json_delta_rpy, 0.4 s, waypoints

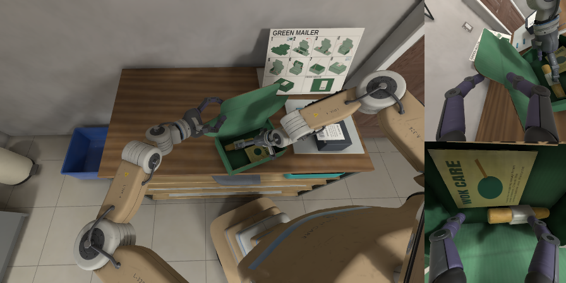R 458 -74 38, 42 11 -90, 2 99 13, 117, tips 0 -65 146, 0 69 145. L 521 61 268, 26 -93 -26, -67 2 -74, 40, tips 0 29 146, 0 -28 147. Base. Camera 193 235 810, 39 -17 -91, -39 -92 0

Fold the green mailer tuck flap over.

{"right": {"position": {"x": -2.0, "y": -0.5, "z": -9.4}, "rotation": {"roll": -1.1, "pitch": 0.5, "yaw": 0.2}, "grip": 0.84, "thumb": {"thumb_x": 0.0, "thumb_y": 0.4, "thumb_z": 0.0}, "index": {"index_x": 0.0, "index_y": -8.9, "index_z": 1.6}}, "left": {"position": {"x": -4.0, "y": -6.1, "z": -1.7}, "rotation": {"roll": -0.5, "pitch": -29.3, "yaw": 2.0}, "thumb": {"thumb_x": 0.0, "thumb_y": 0.4, "thumb_z": -0.1}, "index": {"index_x": 0.0, "index_y": -0.6, "index_z": 0.5}}, "base": {"forward": -0.1, "left": -0.1, "turn_left": 0.0}}
